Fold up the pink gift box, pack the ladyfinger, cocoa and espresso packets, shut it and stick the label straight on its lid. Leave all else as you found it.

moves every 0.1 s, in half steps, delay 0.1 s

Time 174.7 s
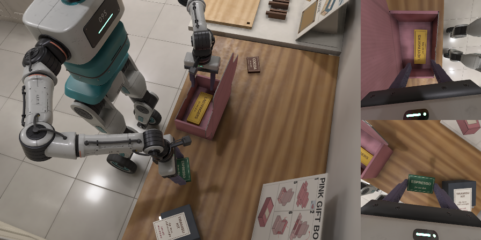C560 R476751344521598502509500400088e390663336 L500749439498600499401499516067e489693514

L537502600497452497500
L539502600497452497500
L540502599497454497500
L538502598497454497500
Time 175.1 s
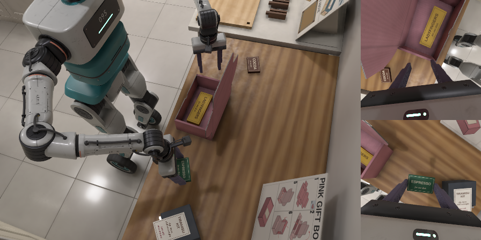C560 R476751344521598502509500400088e390663336 L508749461503600495402502479067e488694536

L538502598497454497500
L540500599497454497500
L540500599497454497500
L540502592497454497500
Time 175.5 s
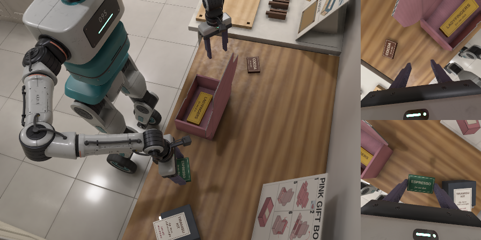C560 R476751344521598502509500400088e390663336 L517750483508600494416503446067e481693555

L544502581497454497500
L551502560496452494500
L556504539498452495500e497492509
L564504512498454495500
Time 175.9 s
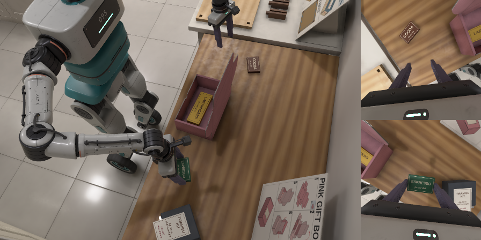C560 R476751344521598502509500400088e390663336 L528750497513599494441503419067e477692563

L572504489496454494500
L576506465496454494500
L582508448498454495500
L583508438498452495500
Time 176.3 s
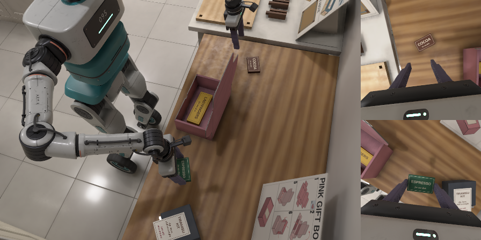C560 R476751344521598502509500400088e390663336 L545752491517598497474502403067e484694549

L579510438496456494500
L556524456498470495500
L529538476499484496500
L514528490
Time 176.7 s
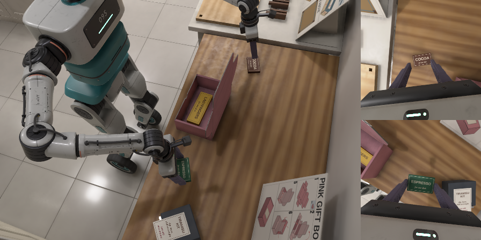C560 R476751344521598502509500400088e390663336 L557757482520598500499500400067e488695532

L503510497
hold
L500500500
L500500500500500500540
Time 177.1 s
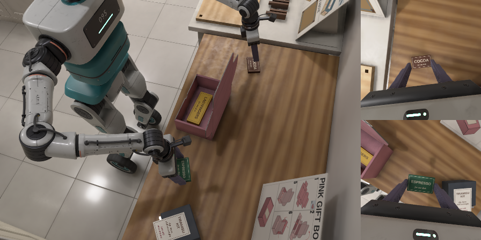C560 R476751344521598502509500400088e390663336 L558758481521598500499500400067e488695531

L500500500500500500540
L500500500500500500540
L500500500500500500539
hold
hold
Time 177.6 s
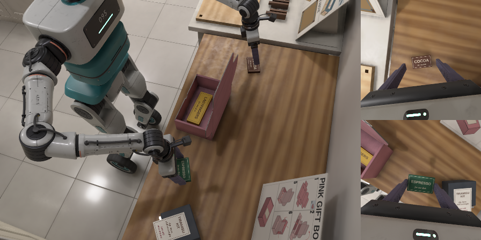C560 R476751344521598502509500400088e390663336 L558758481521598500499500400110e488695531

L500504500
L501526498
L499548496500502500500
L499554496
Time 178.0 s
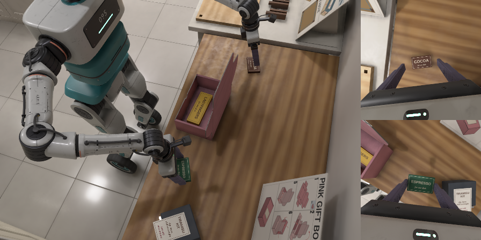C560 R476751344521598502509500400088e390663336 L558762481520598500499500400110e487698530

L501550498
L499544497e496510494
L501538498
L502532501
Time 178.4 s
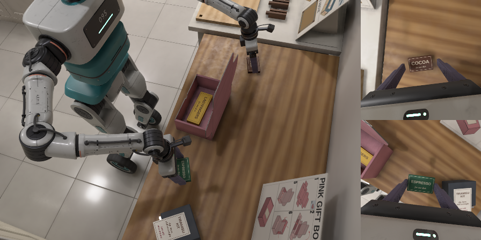C560 R476751344521598502509500400088e390663336 L558773480520598500498500400110e487700528

L500526500
hold
L500502500
hold
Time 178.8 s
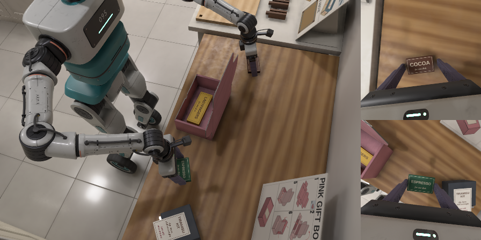C560 R476751344521598502509500400088e390663336 L558777480521598500498500400110e486702527

L500500500
L500500500500500500475
hold
hold
hold
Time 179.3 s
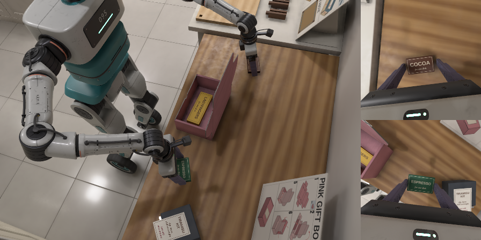C560 R476751344521598502509500400088e390663336 L558777480521598500498500400090e486702527

hold
hold
L500500500500500500495
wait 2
L500464500
L498426499
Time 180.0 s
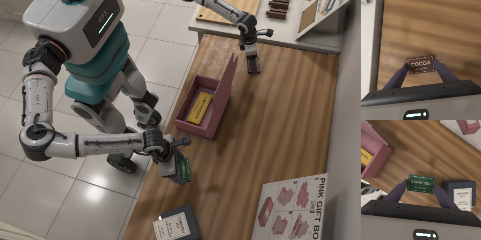C560 R476751344521598502509500400088e390663336 L558774480521598500498500400089e486701528

L496414501
L488420504500502500500
L470436508500504500500
L451452513499506502500
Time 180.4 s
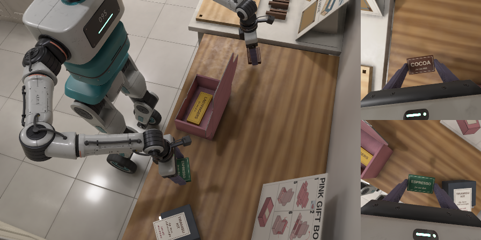C560 R476751344521598502509500400088e390663336 L555757481522598499496500400089e487696535

L430468518499508502500e487494563
L418480518499510502500e481496567
L415490507501512503500
L423492490501512503500
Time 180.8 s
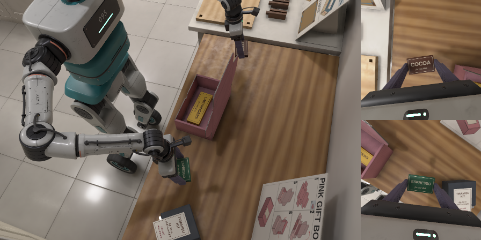C560 R476751344521598502509500400088e390663336 L538751484522598497489500401089e483695549

L435494469501512503500
L442496448499512502500
L450498425499512502500
L459498412499510502500
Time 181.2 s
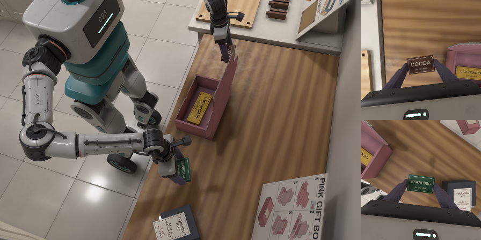C560 R476751344521598502509500400088e390663336 L525750473521598496480500402089e484697545

L466498403500510500500
L468500402500512500500e517500421
L468500402500512500500
L469498400498512499500
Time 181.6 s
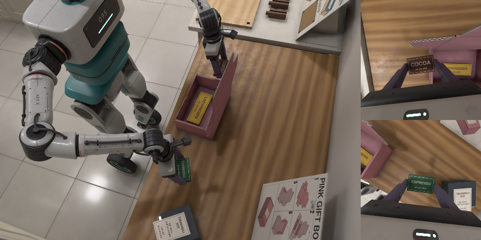C560 R476751344521598502509500400088e390663336 L517750452520598495472501404089e488698527

L469498400498512499500
L468500402498512499500
L468500402498512499500
L471500405498510499500
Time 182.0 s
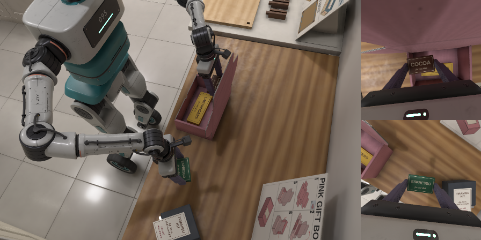C560 R476751344521598502509500400088e390663336 L510750429519598493463500407089e487698507

L478512424498508499500
L484524448498506499500
L492518474498504499500
hold
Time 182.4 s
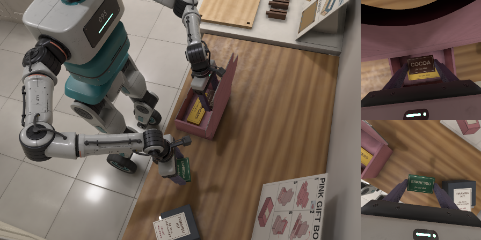C560 R476751344521598502509500400088e390663336 L507753417519598491459500409089e483698497

L500500500
hold
L500504500
L500530500e498506499
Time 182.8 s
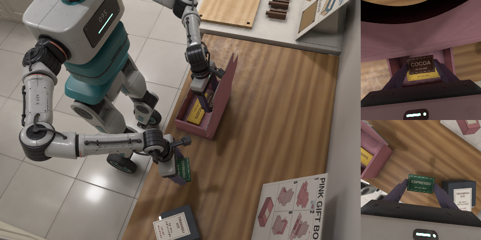C560 R476751344521598502509500400088e390663336 L507753417519598491459500409089e483699497

L499560502502498501500e493518502
L501572503
L502570501500498500500
L500556500498498499500
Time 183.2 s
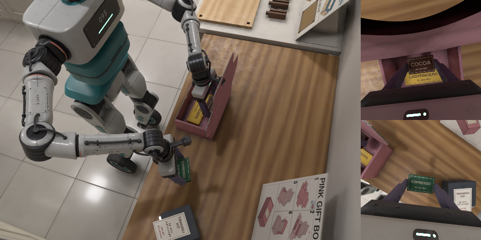C560 R476751344521598502509500400088e390663336 L507768417519598492460500408089e481704497

L497544501
L499534502
L499532502
L502516501
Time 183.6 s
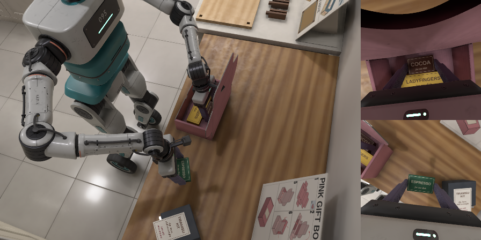C560 R476751344521598502509500400088e390663336 L507776417519598492460500408089e479707497

hold
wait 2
L500500500500500500500
hold
hold
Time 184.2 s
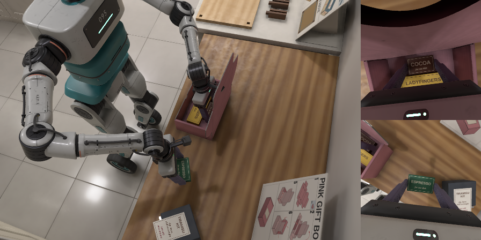C560 R476751344521598502509500400088e390663336 L507776417520598491460500408089e479708497

hold
L500500500500500500511
hold
hold
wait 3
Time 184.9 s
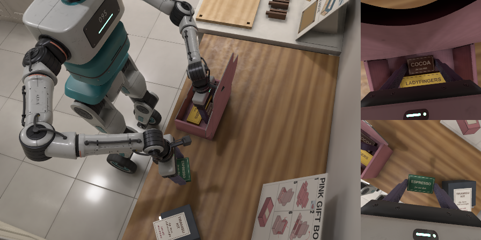C560 R476751344521598502509500400088e390663336 L507776417520598491460500408100e479708497

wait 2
L500458500501500503500
R500500506 L497416501
R502498543500508500500 L499400502
R503496582500514500500 L501404504
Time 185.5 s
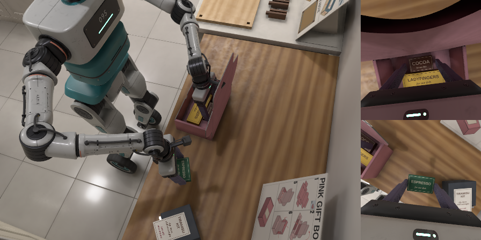C560 R476751345521598502507500400088e391663336 L506764417519598491460500408100e482702497

R506496593500516500500 L506418525502502501500
R510498588500516500500e539482516 L510434550504508501500e524470540
R517498586502516501500e551482524 L517450574504512501500e525476564
R524498589502516501500 L522464590503514503500e521486579
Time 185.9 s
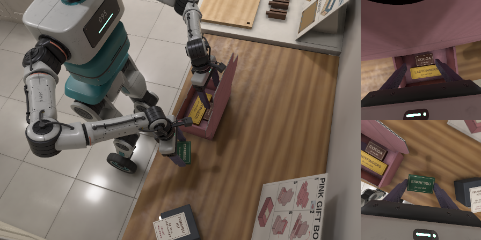C560 R478750365521598499495500400088e399659340 L508747425519598492456501410100e487696506

R536498593500516500500 L522468596505516504500e515490586
R546498592500518500500 L521468598506516502500e511484584
R551498590502518501500 L521468598506516502500
R554500589503516499500 L521468598505516504500
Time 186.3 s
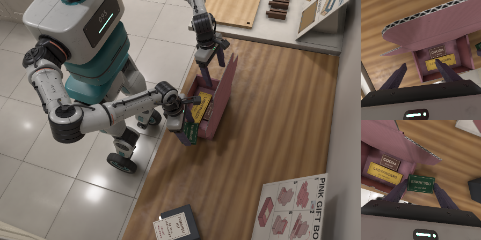C560 R486750386520598496481500402088e417658350 L513739446517598492446503416100e489693525

R555500585501516498500 L521468598505516504500
R553498584500516500500e569502575 L523468597506516502500e493468580
R553498584500516500500e564502579 L523468597506514502500e489460581
R553500580499516497500e555508578 L519470591503514503500e486464571
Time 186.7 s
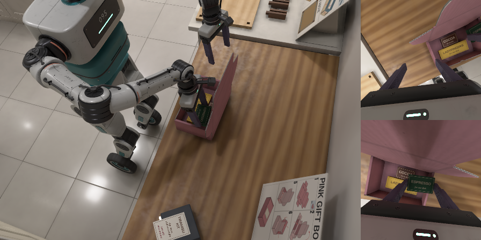C560 R498750405519598494469500405088e432659367 L518732468514599494436504424100e488687544

R542514563501512498500 L511482555e490480541
R528524541501508498500 L502494518502502501500e497496509
R514516520
hold
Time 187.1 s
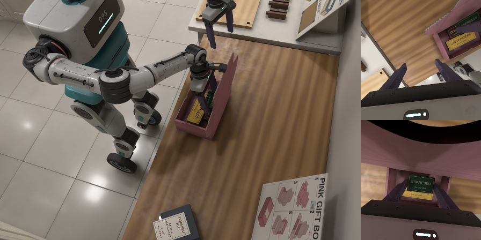C560 R506753417519598492461500408088e439662378 L520728478513599494432504427100e486684549

hold
hold
hold
hold
R500528500
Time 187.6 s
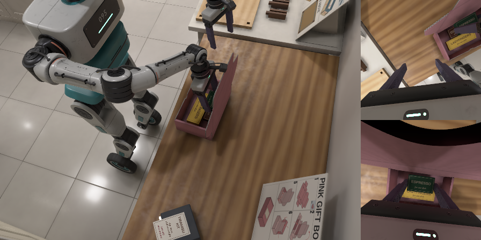C560 R506753418519598492461500408088e439662377 L520729478513599494432505427100e486684549

R500556500
R500566500
R502560501
R500548500500498500500
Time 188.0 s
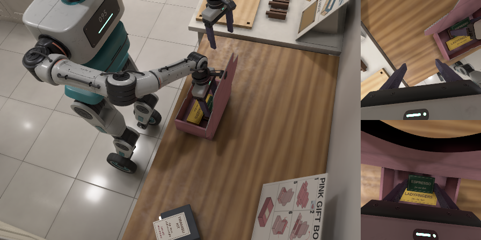C560 R507766418519598492461500408088e440671379 L520729478513599494432505427100e486684549

R500536500
R500526500
R500522500e501506504
R500512500
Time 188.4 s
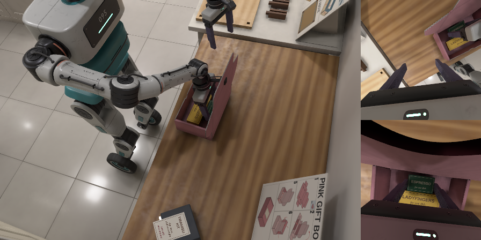C560 R506773417519598492462500408088e441675380 L520729478513599494432505427100e486685549

hold
hold
hold
R500504500500500500511
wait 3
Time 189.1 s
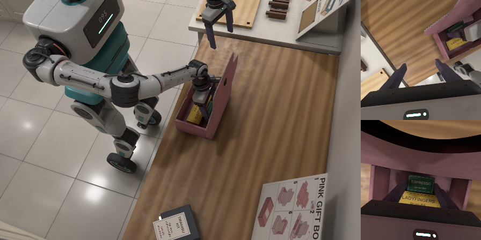C560 R507773417519598492462500408088e441674381 L520729478513599494432505427100e486685549

hold
hold
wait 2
R500458500 L498494489496520501500
R500416500 L495488477491538501500
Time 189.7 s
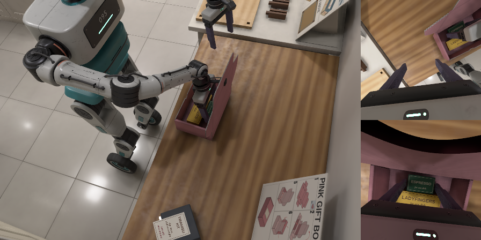C560 R506772417519598492462500408099e440673380 L520728478513599494430504428100e486685549

R500400500e492440487 L494486475490544503500
R500402500e488440487 L496488475490544503500
R496402499502500501500e483446481 L499486472489544502500
R492402497506500502500e480452478 L501484473489544502500
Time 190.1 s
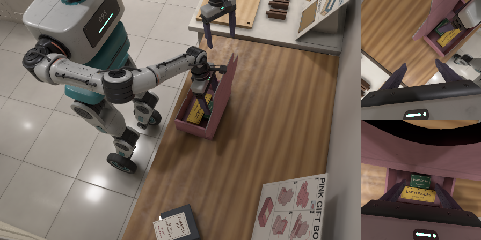C560 R506750418520598493462501408099e438660376 L519726472507598483410498456100e486684549

R494402494508500501500e478452478 L507482473489544500500
R492402493508498501500 L514484473489544500500
R489400494508498503500 L522484474490544499500
R489402494508498503500 L530484474492544497500
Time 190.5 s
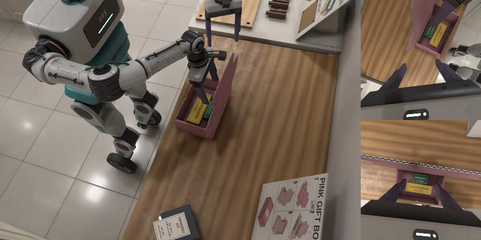C560 R504728416519598498463506407099e432650371 L521722466498596474401495489100e488683544

R489402494508500501500e479462488 L538482475493544495500
R492402493510500501500e479462493 L546480476491544495500
R501406490508498503500e485468501 L548480477491544495500
R514416484508498503500e495478509 L546482476491540495500
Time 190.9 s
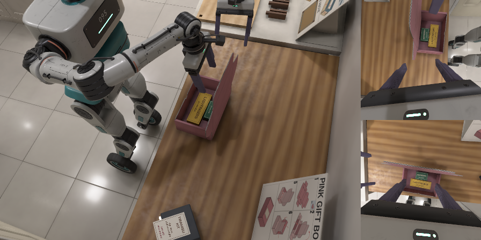C560 R503706415519598505463512408099e428642369 L530717461490595470403497524100e491679533

R536438475510498501500e509494518 L531490485495524496500
R552464467510500501500
R548492472508500503500 L502500501
R534512482504500501500
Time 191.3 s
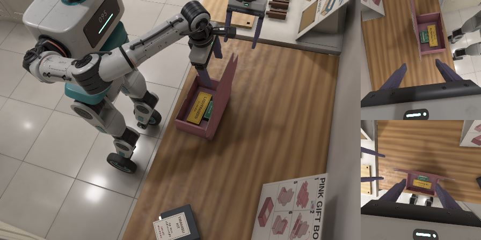C560 R511694409517598512464518408099e432643374 L535715458487594469408500538100e492677527

R518512489
hold
R502500501
hold
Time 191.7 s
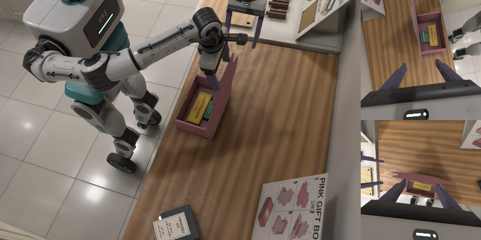C560 R514696407516598514464519409099e433644376 L535715458487594469408500538100e492677528

R500504500500500500460 L500500500500500500460
R500516500500500500460 L500500500500500500460
R500526500500500500460 L500500500500500500460
R500526500500500500460
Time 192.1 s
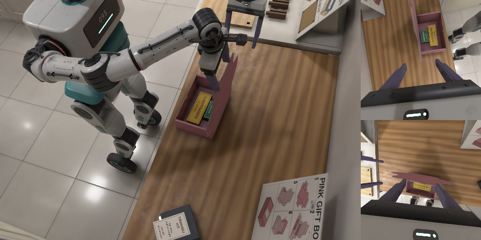C560 R514698407517598513464519409085e433646375 L535715458487594469407500538100e492677528

R500520500500500500460
R494518504502500501460 L500500500500500500460
R491518507500500500465 L502502501500500500475
R482516509499500497500
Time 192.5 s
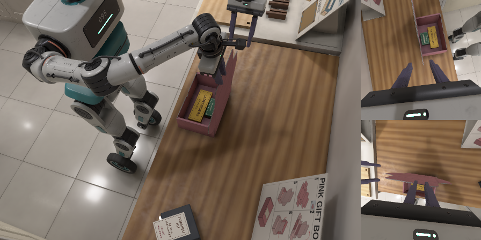C560 R513701407517598513464519409005e432647373 L535715458487594468407500538060e492677528

R472516514498500493500e474490466
R464520517497500490500 L501500498
R461526520497500490500
R466528520497498490500
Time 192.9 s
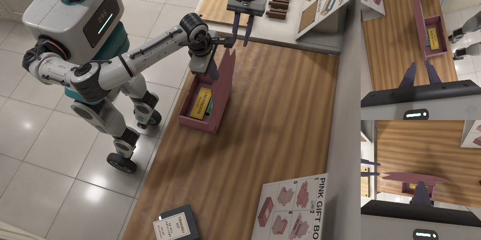C560 R507702410524597510465519408000e425644364 L535715458487594468408500538035e492677528

R471530517497498490500
R476532515497498490500
R478536516496498492500
R480548516496500492500
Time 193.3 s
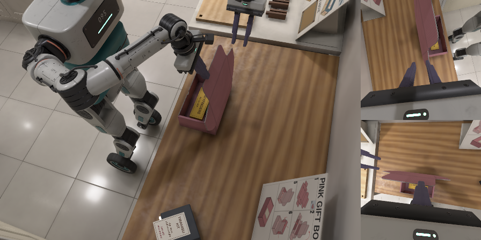C560 R500704412533594507467518407000e420642359 L535715458487594468408500538035e492677528

R480558516497500490500e489502488
R480562510497500490500e492508487
R483558507496498492500e498514489
R492560504498498493500e505520493
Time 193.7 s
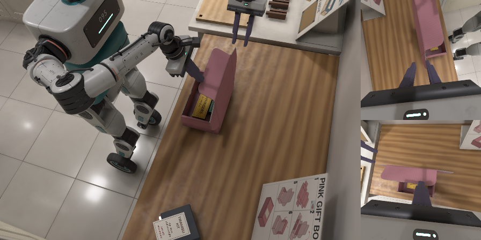C560 R495714415541591504469518407000e418644357 L535715458487594468407500538035e492677528

R500558500498500493500
R503538499
R501514498
R500504500
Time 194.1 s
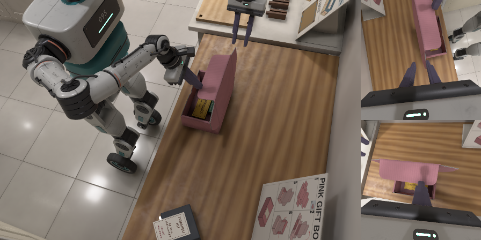C560 R495723415544590503470518406000e419647356 L535715458487594469407500538035e492677528

hold
R500498500500500500534 L500502500
R498472499501500504500 L499508497498500499500
R500444500504500508500 L497514497499500497500
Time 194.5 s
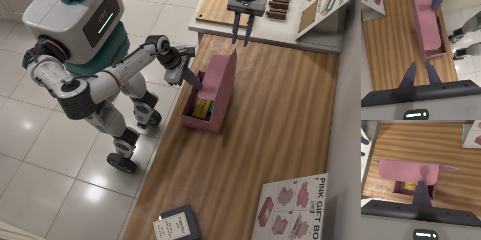C560 R495722415544590503470518406000e419646356 L535716458487594468408500538035e492678528

R508426496504500512500 L497510497
R517422489506498515500 L499504497
R517436481503490516500
R512454470500478513500e501494504
